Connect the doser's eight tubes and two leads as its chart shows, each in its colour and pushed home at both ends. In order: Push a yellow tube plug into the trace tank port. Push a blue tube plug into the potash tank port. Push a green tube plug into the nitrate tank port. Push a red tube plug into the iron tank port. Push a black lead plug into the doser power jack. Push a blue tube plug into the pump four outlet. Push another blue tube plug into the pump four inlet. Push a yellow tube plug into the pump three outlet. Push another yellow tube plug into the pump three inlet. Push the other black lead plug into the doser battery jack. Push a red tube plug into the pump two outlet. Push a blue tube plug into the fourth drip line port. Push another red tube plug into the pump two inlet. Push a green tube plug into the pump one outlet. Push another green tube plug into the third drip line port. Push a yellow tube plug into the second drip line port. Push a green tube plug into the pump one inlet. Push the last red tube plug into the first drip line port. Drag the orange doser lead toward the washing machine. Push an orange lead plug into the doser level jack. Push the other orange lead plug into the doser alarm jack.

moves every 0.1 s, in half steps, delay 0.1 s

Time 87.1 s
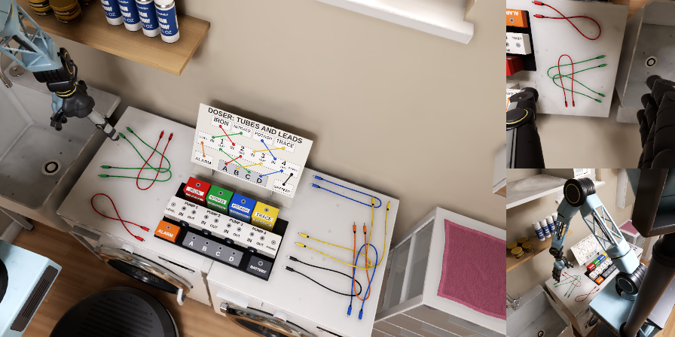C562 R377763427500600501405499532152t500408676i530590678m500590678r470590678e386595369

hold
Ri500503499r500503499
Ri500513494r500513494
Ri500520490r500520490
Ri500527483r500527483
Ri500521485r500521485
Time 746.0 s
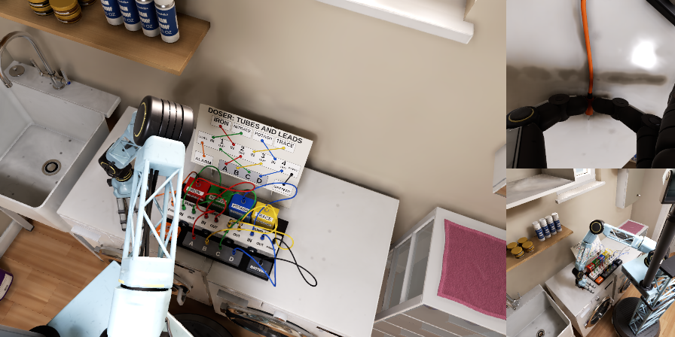C562 R400850402503600491511491401005t500484657i530619662m500512659r470619662e455686376

R500492500i500501499m500495498r500501499
R500486500t500504498i500502498m500494497r500502498
R501482498t500505497i500501499m500492496r500503498
R500478500r500502498
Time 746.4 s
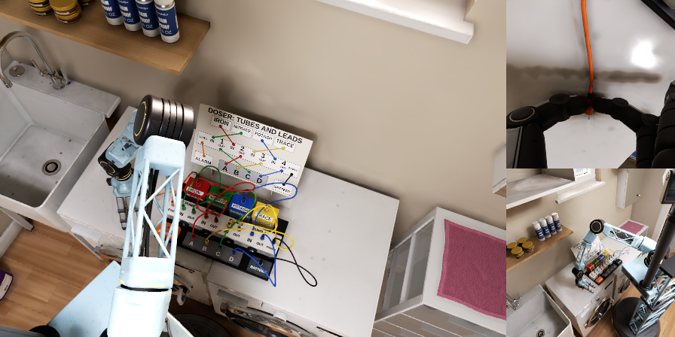C562 R400848402503600491511491401004t500484658i530616665m500512660r470615665e456685376

R500478500t500506497m500491495
R500486500i500502498m500490495r500502499
hold
Rt500507496i500502498m500488494r500503498
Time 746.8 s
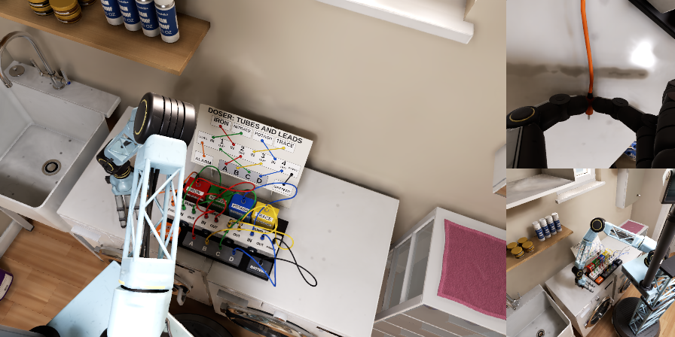C562 R400844402503600491511491401004t500485658i530613667m500512660r470615665e457682375

Rt500508495m500487493r500499500
R500494500
R500472500t500509495i500504497m500486492
R500446500501498498500
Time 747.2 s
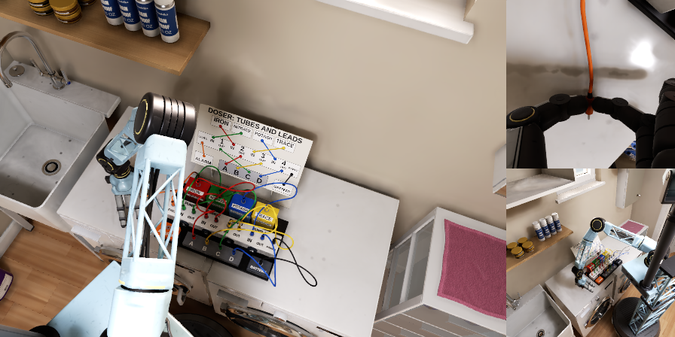C562 R400843402503600491511491401004t500484658i530610669m500512660r470611668e457682375

R498424499500496491500t500510494i500504497m500485491r500504497
R497416496501496482500
R504424484504492468500t500511494i500502498m500483490r500504497
R511440472507486454500
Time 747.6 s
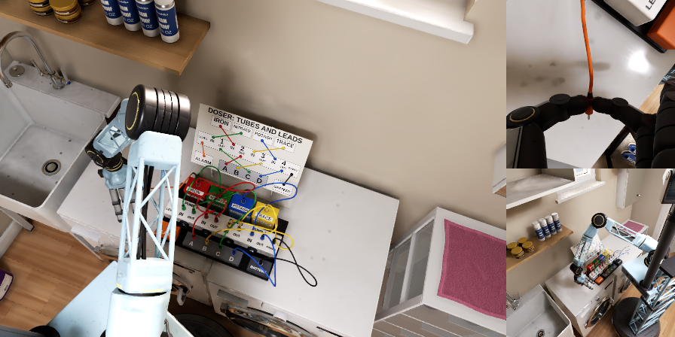C562 R400828401511599493512492401004t500485658i530611668m500512660r470609669e455670371

R520460456509484448500t500512493i500502498m500482489r500503498
R530478446511484444500i500503498m500481488
R539484442511484442500
R539482442513484443500t500513492i500504497m500480487r500500499
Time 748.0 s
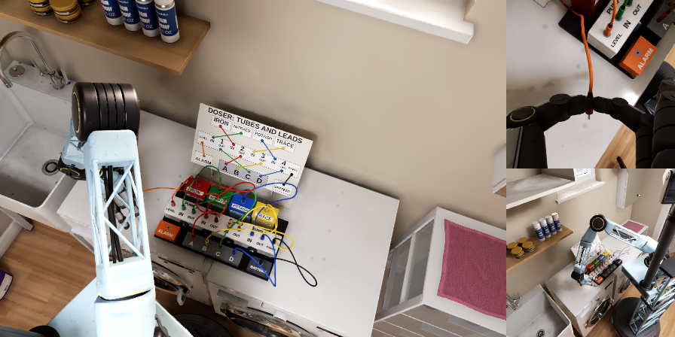C562 R406821392546589503521493402004t500485658i530608671m500512660r470611668e432661366

R540478440516484443500i500502498m500479486r500499501
R542478441519484442500
R545478443520484443500t500514491i500502498m500478485r500495503e370540467
R547482444522484444500t500515490m500477484r500497502
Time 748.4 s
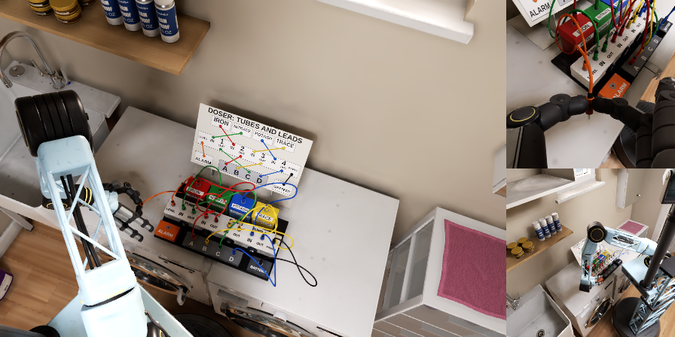C562 R415816381574564519530494405004t500485658i530605672m500512660r470611668e407663360

R553488450524484445500i500504497m500476484r500497502
R559498455526484446500r500496502
R556516469525484450500i500505497r500497502
R547532478523486455500e394634464
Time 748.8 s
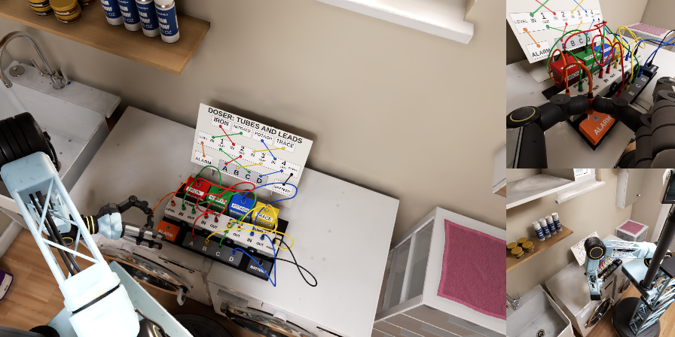C562 R428814371589525538540498408004t500485658i530603673m500512661r470605672e379682353

R536544488521488462500r500497501e399640455
R522556494517490470500r500499500e426634464
R516564500511492481500r500499500e461616480
R511560504r500496502
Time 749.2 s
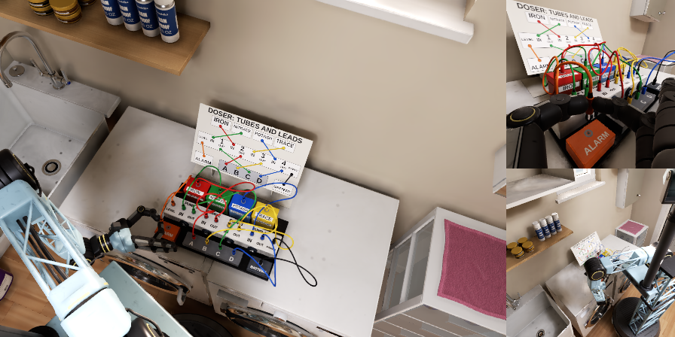C562 R433823369589502545545499411004t500485658i530608670m500512661r470603673e366703347

R507542504
R504520500
Rm500476483r500497501
hold
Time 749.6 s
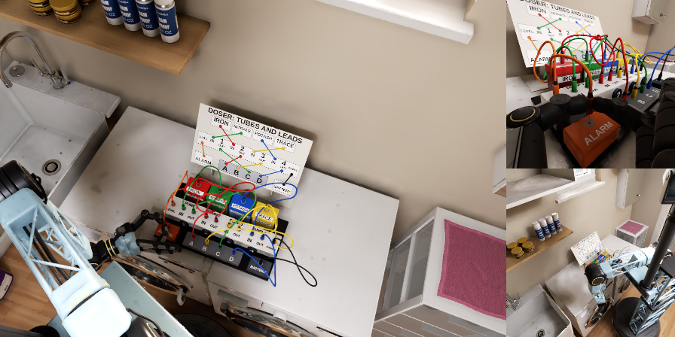C562 R434830370589500546546500411004t500485658i530608670m500512661r470599675e364716346

Rr500497501
R500502500
R501504498
R504506497502502501500
R504508497
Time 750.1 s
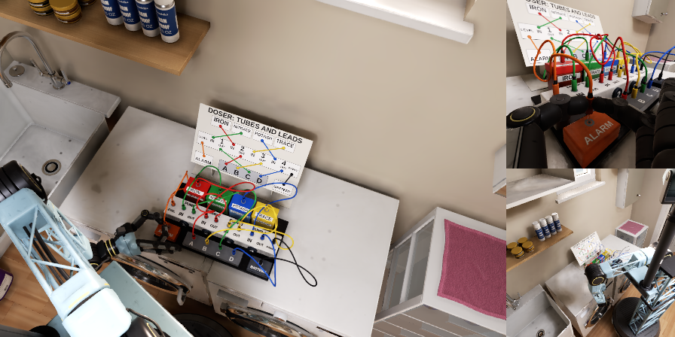C562 R434830370588500547547499412004t500485658i530608670m500512661r470596676e364716346

R503508499
R503508502
R503510502
R502510501
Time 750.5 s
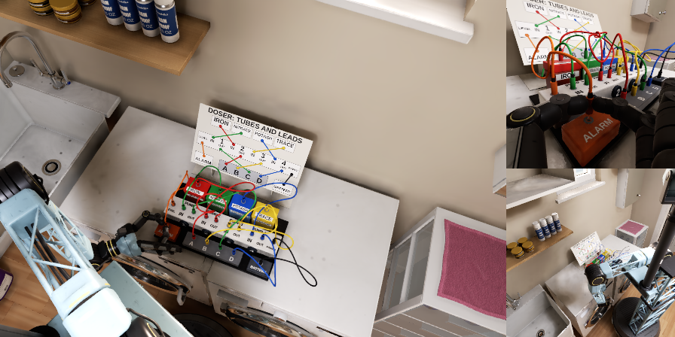C562 R435832370589500546546500411004t500485658i530608670m500512661r470596676e364718347

R498510499
R498510499
R497512498
R497514498
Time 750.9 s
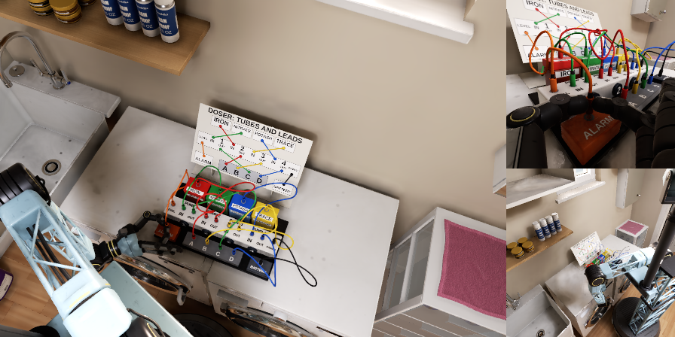C562 R435834370589500546546500411004t500485658i530608670m500512661r470596676e365720347

R498514499
R498514499
R498516499
hold
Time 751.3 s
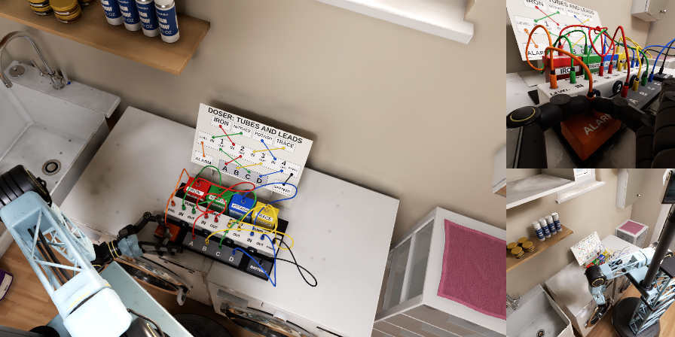C562 R435836370589500546546500411004t500485658i530608670m500512661r470596676e365722347

hold
hold
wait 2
R498508499
R498510499
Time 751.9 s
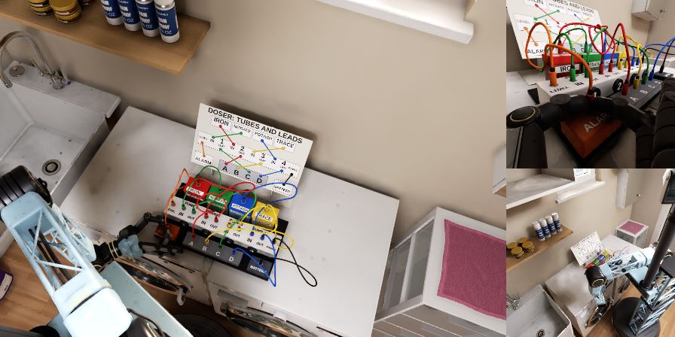C562 R435837370589500546546500411004t500485658i530608670m500512661r470596676e365723347

R498512499
R498512499
hold
hold
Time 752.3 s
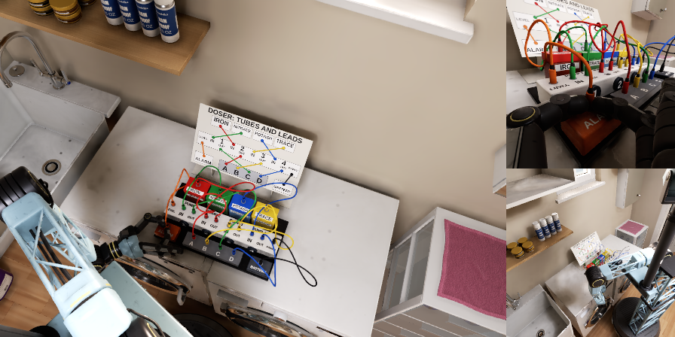C562 R435838370589500546546500411004t500485658i530608670m500512661r470596676e365724347

R500500500
hold
hold
hold
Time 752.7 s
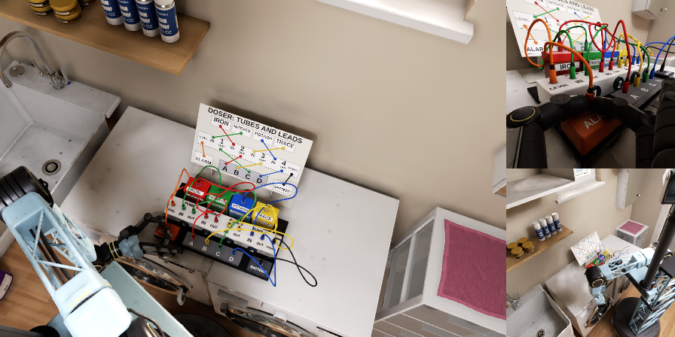C562 R435838370589500546546500411004t500485658i530608670m500512661r470596676e365724347

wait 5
Rt500510494m500483490
Rt500502499m500496498
Rt500499500m500501500
hold
Rt500498500m500501500
Rm500502500
Rt500495500m500504500
